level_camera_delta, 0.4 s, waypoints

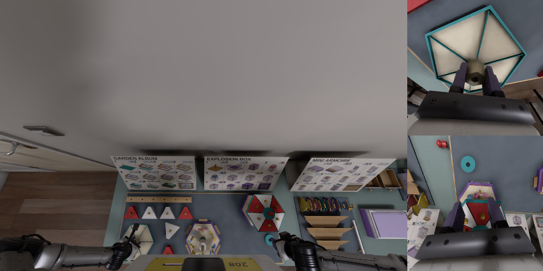R 336 781 -194, 0 100 0, -97 0 -25, 48. L -368 951 -247, 0 100 0, 87 0 -50, 33. Base. Head 0 69. Camera 995, 0 93 36, 100 0 0

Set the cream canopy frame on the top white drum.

R500500500 L500496500500500500467 B500500500
